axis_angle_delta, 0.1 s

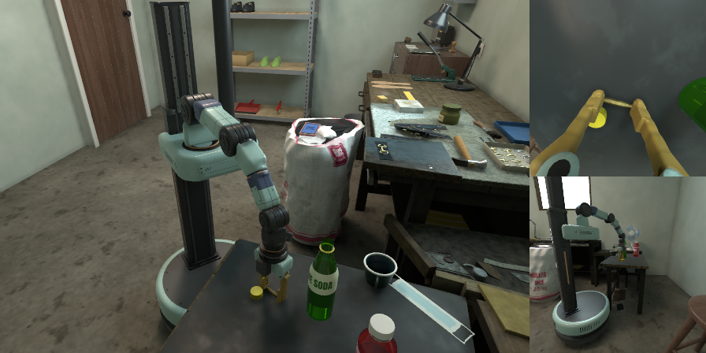R 433 17 513, 0 0 -100, 96 27 0, 43. Camera 918 -297 1167, -75 45 -49, 51 86 0

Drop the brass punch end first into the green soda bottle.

position: -0.1 -0.1 1.4; rotation: 0.15 -0.96 0.25 0.1; gripper: 3.7
